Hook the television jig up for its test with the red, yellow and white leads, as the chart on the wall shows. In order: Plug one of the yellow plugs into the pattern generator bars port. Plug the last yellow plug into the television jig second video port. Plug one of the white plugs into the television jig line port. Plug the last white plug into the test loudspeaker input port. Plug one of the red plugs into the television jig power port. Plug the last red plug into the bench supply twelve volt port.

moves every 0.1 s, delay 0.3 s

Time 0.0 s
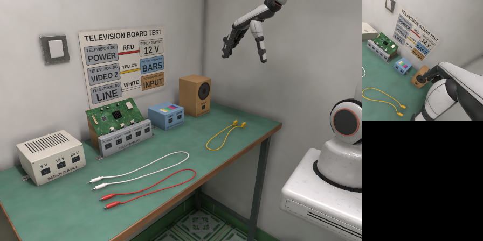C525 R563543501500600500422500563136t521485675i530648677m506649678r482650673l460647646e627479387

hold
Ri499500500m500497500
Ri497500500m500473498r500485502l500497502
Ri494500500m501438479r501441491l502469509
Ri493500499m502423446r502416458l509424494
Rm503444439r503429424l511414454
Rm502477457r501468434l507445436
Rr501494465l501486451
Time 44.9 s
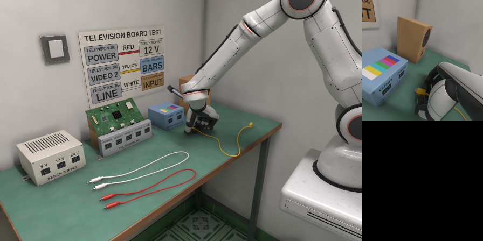C525 R515625497476595520563500578006t525546655i526583657m509564588r486561579l469559572e579493423

Rt500494500i499508500m500499503r500499502l500499502
Rt499492500i498511499m500499508
Rt499492501i498510500m500499508r500497508l501497507
Rt499494501i499507500m499500509r500498505l501499504
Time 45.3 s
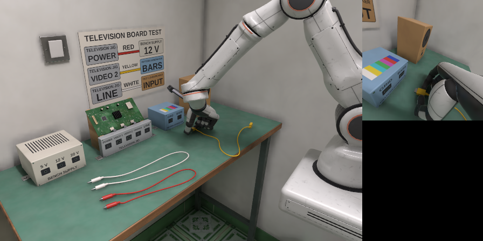C525 R515625497476595520563500578010t525544654i526585657m509564588r486561579l469559572e579493423

Rm499500508r500496506l501498508
R501500500t500500501i500501500m500499508r500499508l501499507
Rt500505500i500498500
Rt501510498i501493498m500500499r500501501l501500500
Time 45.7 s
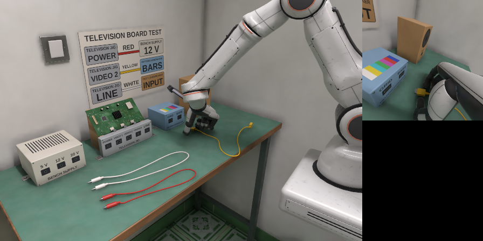C525 R515625497476595520563500578022t524537654i524597656m509562599r486558586l469557578e579493423

Rt501515496i502489496m500500495r500500496l501501496
Rt501515495i502487495r500500496
Rt500508497i501492497m500500495r500500496l501501496
Rt500502500i500498500m500500496r500501496l501501497
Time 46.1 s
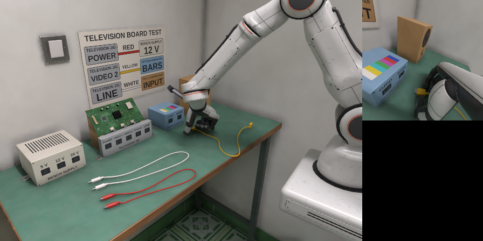C525 R515625497476595520563500578017t524541654i524595656m509562604r486557593l469555584e579493423

R501496499t500498501i500501502m500500496r500501496l501501497
R502490498t500494502i499505503m500500496r500501496l500501497
R504485493i499505502m500501496l500501497
R506482487t499493501m500501500r500501500l500499500
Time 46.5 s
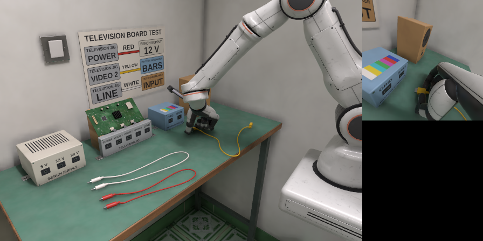C525 R515625497476595520563500578004t525550652i525587653m509562597r486557586l470557578e579493423

R506484484t499495501i499502501m500500509r500499506l500499504
R506487485i500501501m500500509
R506492489m500500509l500499503
Rr500500503l500500502
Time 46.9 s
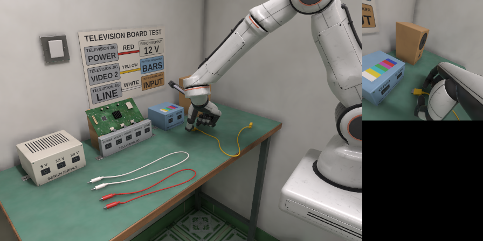C525 R516619494475595520563500578014t524543654i524592656m509562594r486558584l469557576e583490420

Rr500500503l500500502
Rr500500503l501500502
Rr500500503l501500502
Rl501500502
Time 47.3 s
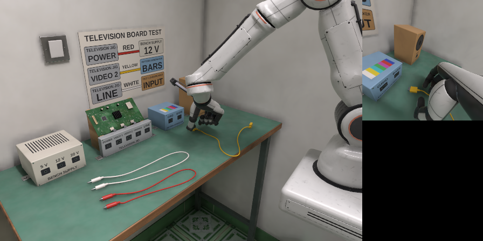C525 R518616490476595520563500578016t524540654i524593657m509562604r486557590l469556580e586488417

Rl500499502
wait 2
R500500502500498500500
R499501504499495500500
R499502506499493499500
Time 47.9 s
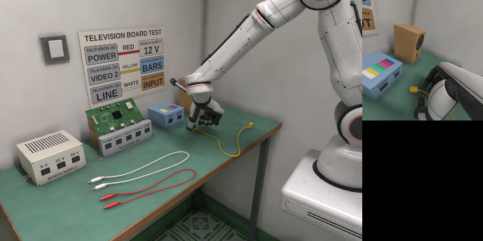C525 R518616490476595520563500578016t524540654i524593657m509562605r486557594l469555584e586488418

R499502508499492499500
R499502509499491499500
R498502509499491499500
R498503509500491499500
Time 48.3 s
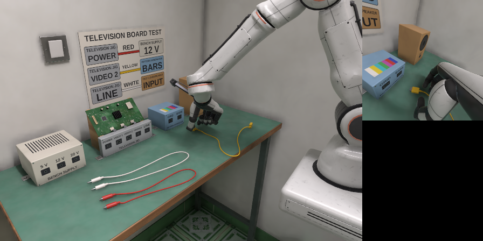C525 R517617491475595517558500581016t524540654i524593657m509562605r486557594l469555584e587488418

R498504509500491499500
R499506507500492499500
R499508505500495499500
R500510502
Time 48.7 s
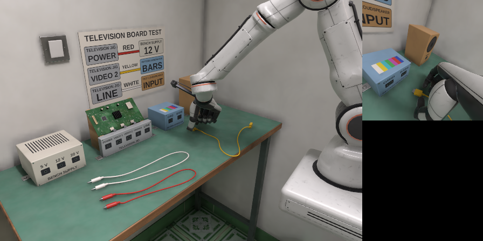C525 R516619496476596512545500590016t524540654i524593657m509562605r486557594l469555584e587488420

R500511501
R501510500
R501507500
R501503499
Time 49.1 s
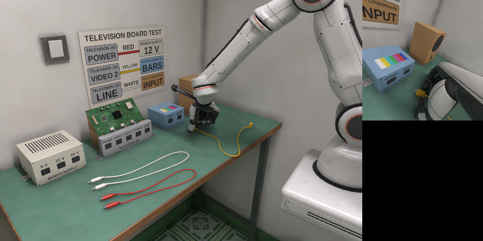C525 R515623498476597510539500592016t524540654i524593657m509562605r486557594l469555584e586489422

hold
hold
R501502499t500499501
R501501499
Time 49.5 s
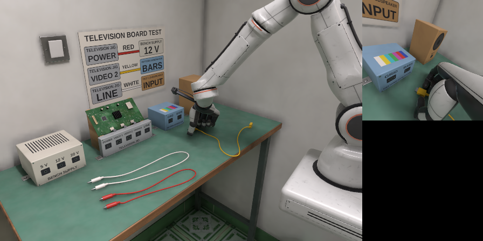C525 R515625498476597510539500592016t524540654i525593656m509562605r486557594l469555584e584490423

Ri499501501
hold
Rt501499501
hold
Rt501502501i500498501
Rt500504500i500496500
Ri501495500
Rt500503500i501495500
Rt500502500i501495500
Ri500496500
Rt500502500i500496500
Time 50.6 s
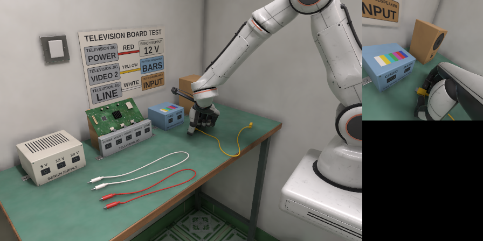C525 R515625498476597510539500592011t525543654i525590656m509562605r486557594l469555584e584490423

Rt499503501i500496501
Rt499503501i500496501
Rt499500500i500499500
Rt500502499i500498498m500500498r499501497l501500498
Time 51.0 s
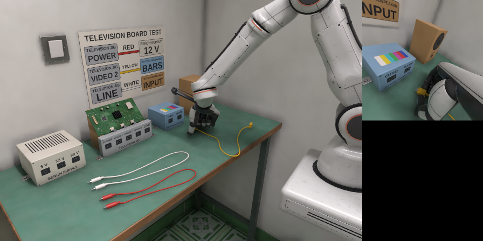C525 R515625498476597510539500592008t525545654i525586656m509562605r486557594l469555584e584490423

Ri501497497m500499495r500500496l501501496
Rt501504499i501496499r500500496
Rt500504499m500500495r500500496l501501496
Rm500500495r500500496l501501497
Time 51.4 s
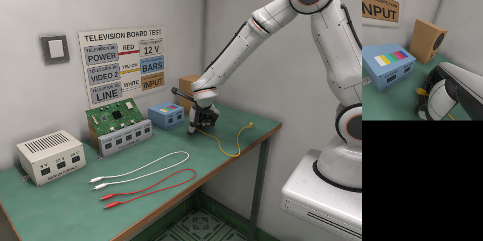C525 R515625498476597510539500592006t525546654i525584656m509562604r486557592l470555583e584490423

Rr500500496l501501497
Rm500500496r500501496l500501497
R501500500t500505499i500496498m500500496r500501496l500501497
R501498500m500500496r499501496l500501497
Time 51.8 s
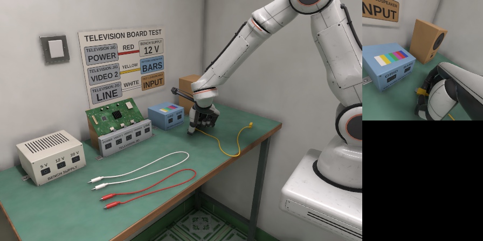C525 R515625498476597510539500592005t525546654i526583656m509562597r486557587l470557578e584490423

R502496500t501506499i501495498m500501496r499501497l500501497
R501493500t501505499i501496499r499501497
R501489500t501503499i501497499m500502499r500502499
R501484500500499500500t500502499i500497499m500501502r500502501l501499502
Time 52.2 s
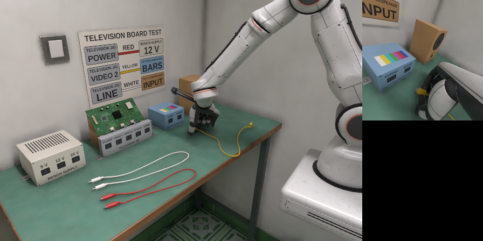C525 R515625498476597510539500592005t524547654i525583656m509562592r486558582l470558574e584490423

R501482500m500500504r500501503l501499503
R501488500m500499504r500500503
Rm500499503r500499502l500499502
hold
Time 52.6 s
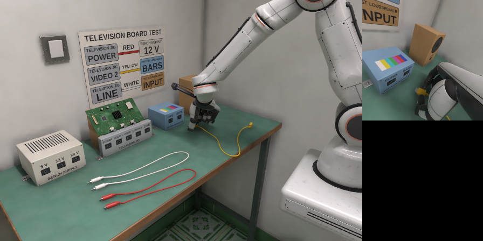C525 R515620498476597510538500592006t525546655i525584657m509563592r486560582l470558574e587489422

hold
hold
R500491500500504501500
R499485501501508502500
R497486502501511502500t501503499m500500501r500500501l501500501
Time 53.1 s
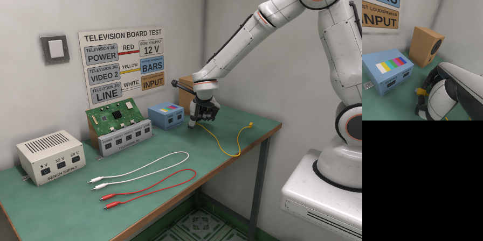C525 R515618498476597510538500592006t524546654i525584657m509562595r486559584l469557577e588488421

R496493502501513501500r499500500l501500500
R495499503502515501500t501504499i501496498m500501499r500501499l501501499
R495502503502515501500m500501497r500501497l500501498
R495504504501514501500t501505498i501495497m500500496r500501497l500501497
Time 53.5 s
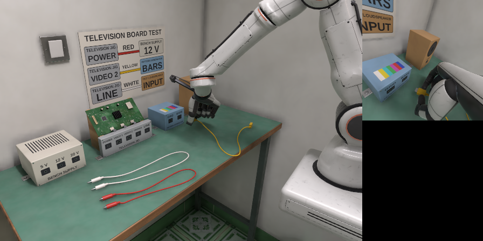C525 R514614498475596513548500588006t524546654i525584657m509562595r486559585l469557577e588487420

R494505505501513501500m500501496r499501497l500501497
R493506506501509501500m500501497r499501497
R492505507501506501500i501495498m500501498
R495502505r500501498
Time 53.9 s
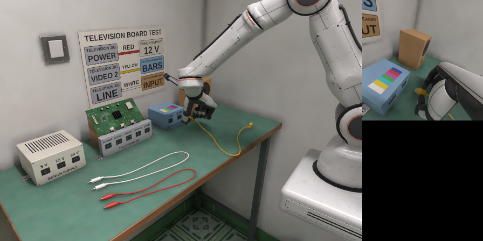C525 R512614500477595521566499575006t525547654i526584657m509563593r486560583l469558575e581491422

hold
Rm500500499l500500499
Rt500502500i500497499m500500501r500500501l501500500
Ri500498499m500499503r500499503l501499502
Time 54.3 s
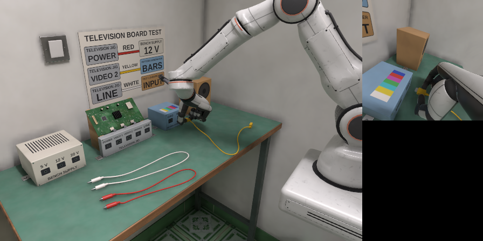C525 R509616503479595524573499568006t525547654i526583656m509564590r485560580l469559573e575496425

Rm500499505r500499504l501499504
hold
Rm500500503r500499502l501499502
hold
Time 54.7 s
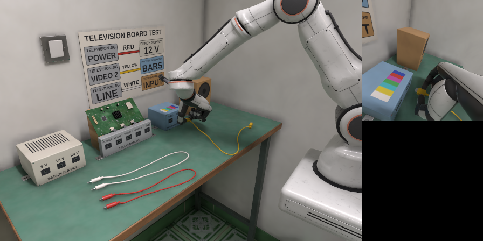C525 R509616503479595524573499568006t525546655i525584657m509564591r486560581l469559573e576496425

hold
R498499504501499500500t501505498i501495498
R495499507502498499500t501506498m500500497r500501498l500501498
R493499508502498499500i501494498m500500496r500501497
R494499508502499500500m500500496r500501497l500501497
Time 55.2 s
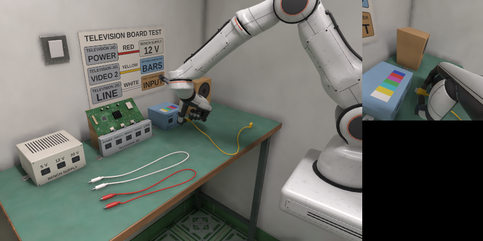C525 R509616503479595524573499568006t525546655i525584657m509563595r486559584l469557576e576496425

R495499507i501494497m500501497r500501497l500501498
R495499506
R495499505
R497499504
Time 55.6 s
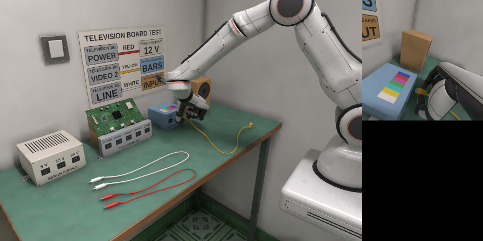C525 R506616506479594526571497570005t525547655i525583657m509563591r486560582l469558574e573497426

R498499503t501506498m500500499r499501499l501501499
Rt501507497i501493497
Rt502509496i502492496
Rt502510496i502491496
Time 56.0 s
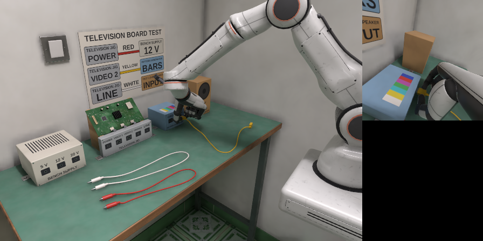C525 R504616508479594526572496570005t524547655i525583656m509564590r486561580l469559573e572499427

Rt502510496i502489495
Rt502512496i502488495
Rt502514495i502487494
R501500500503500502500t503515494i503485493
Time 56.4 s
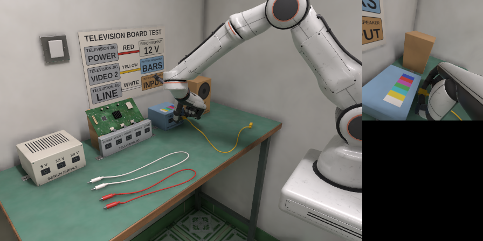C525 R503616509479594526572496570005t524548654i526583656m509564589r485561579l469560572e572499427

R501501500505500505500t503516493i503485492
R501501500505499505500
R500501501504499505500
R499500501503500503500
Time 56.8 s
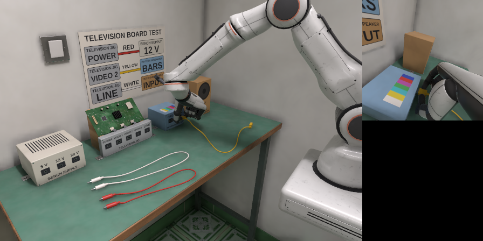C525 R503616509477593529572496570004t524548654i526583656m509564589r485561579l469560572e572499427

hold
hold
hold
R498499500500502500500t504516493i502484492
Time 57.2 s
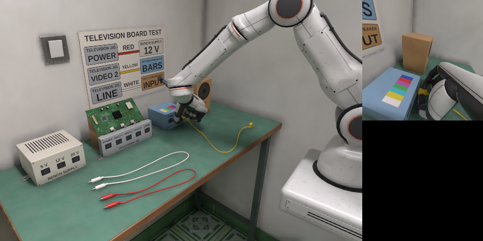C525 R503617509472590534572496570004t524548654i527583656m509564589r485561579l469560572e573498426

R497499501500504500500
R496498501500506500500
R496498502500506500500
R495499503500505500500
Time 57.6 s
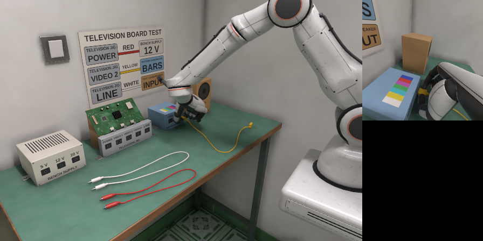C525 R503617509472590535573496568004t524548654i526583656m509564589r485561579l469560572e572498426

R495499503500504500500
R495499504
R496499504
hold
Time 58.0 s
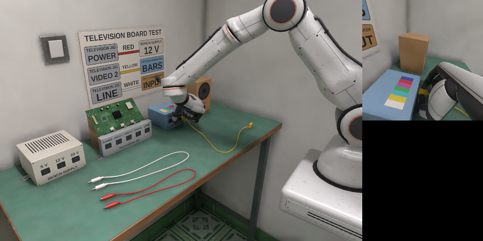C525 R502616509475590537578496562004t524548654i526583656m509564589r485561579l469560572e570501427

hold
hold
R497498503500497500500
R497498504499494500500
R496498504499494500500
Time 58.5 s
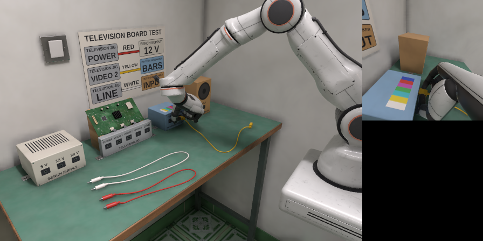C525 R502617510476590537579496561004t523549654i526583656m509564589r485561579l469560572e569502427

R496498504500496500500
hold
hold
Rt506516494
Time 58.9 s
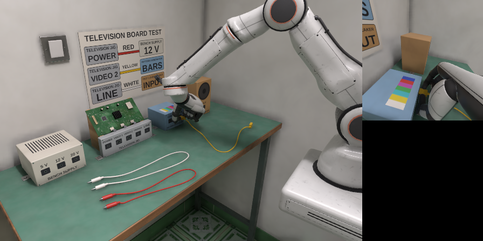C525 R502617510474590535576497565004t523549653i526583656m509564589r485561579l469560572e570500427

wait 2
R498498501
R499498500
R500498499
R500498499
R500498499
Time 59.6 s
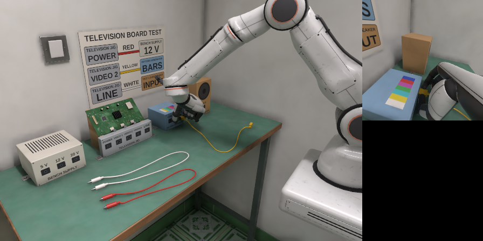C525 R502617510473590535575496566004t523549654i526583656m509564589r485561579l469560572e571500427

hold
hold
Rt503508497i501491496
Rt499500500i500499500l500500501
Rt500499500i500501500l500500501
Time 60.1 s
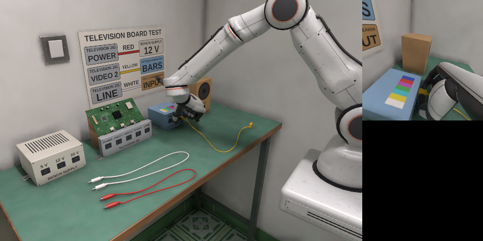C525 R502617510473590535575496566004t524549654i526583657m509564589r485561579l469560572e571499427

Rt500498500i500501500l501500500
Ri500501499l501500500
Rt500497499i500502499
Rt500493500i499508499m500499506r500497504l501497503
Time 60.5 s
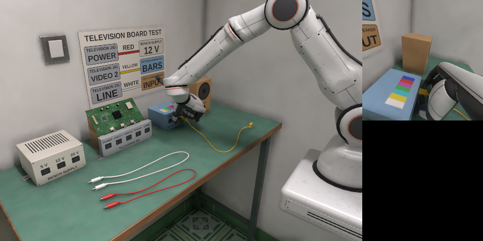C525 R502616510473590535575496566007t524547655i525586657m509564589r485561580l468560573e571499427

Rt500494500i499509499m500499508r500498504l500499505
Ri499506500m500499508r500497510l500499506
Ri500501500m499500509l501499503
Rm499499508r500500505l502497505
Rr500500503l502498505
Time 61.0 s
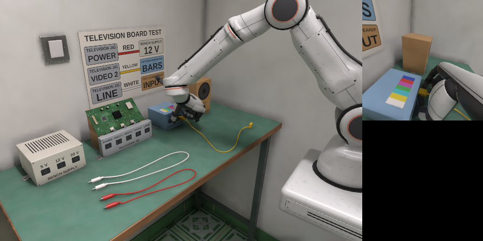C525 R502616510473590535575496566016t524541654i524593656m509563594r485559583l469558575e571499427

Ri500499500r500500503l501498504
Rm500500502l500500503
Rr500499502
hold
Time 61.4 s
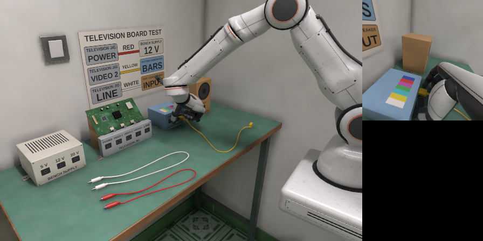C525 R502616510473590535575496566017t524540654i524594656m509562604r486558591l470555581e571499427

Rr500500501
R501497499
R501494498
R502490496500499500500
R505486494500496500500
R508485490500495500500
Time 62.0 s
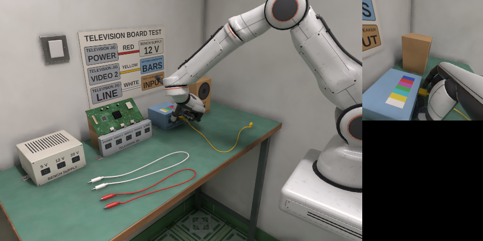C525 R502616510473590535575496566017t524540654i524594656m509561606r486557594l469555584e571499426

R512485485500494500500
R511490486500496500500
R506495493500498500500
hold
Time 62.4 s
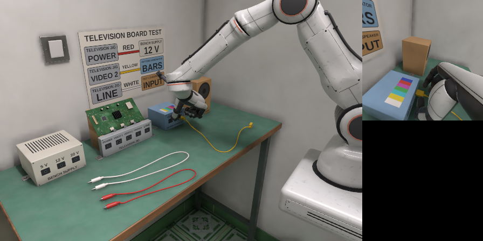C525 R503611507472590534572496570017t524540654i524594656m509561606r486557594l469555584e576495424

hold
hold
hold
R508491499499503500500t500504500i500495500
